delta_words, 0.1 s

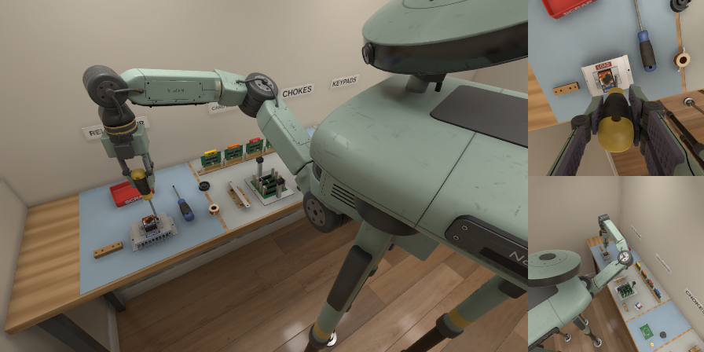R -310 426 486, 0 100 1, 97 0 26, 31. Base. Camera 637, 2 64 77, 100 -3 0

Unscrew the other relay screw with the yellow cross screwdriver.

R down 1 cw 26 close 31 B500500500
